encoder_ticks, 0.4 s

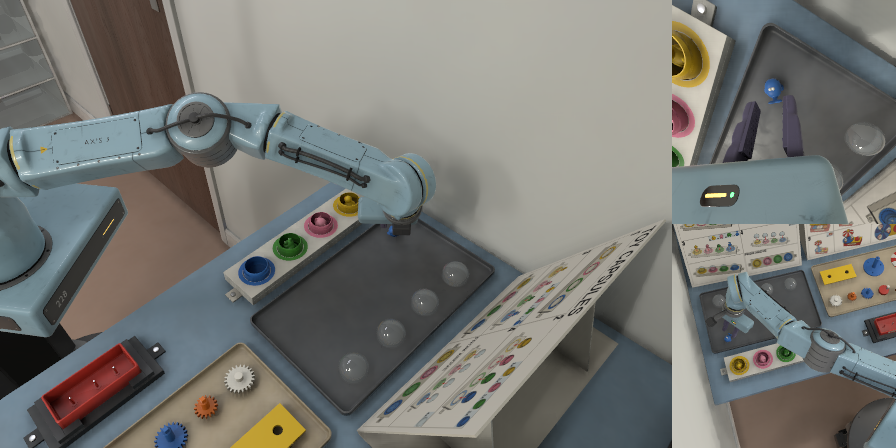R joints -23 80 -57 40 55 98 41, 774 184 55, 4 45 -89, 100 4 7, 28. Torso joints 512. Base. Camera 755 -503 742, -11 69 -71, 99 15 -1
1790,2957,1400,2505,2673,3164,2513,28,512,0,0,2048

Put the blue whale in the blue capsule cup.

1790,2960,1403,2508,2677,3157,2510,28,512,0,0,2048
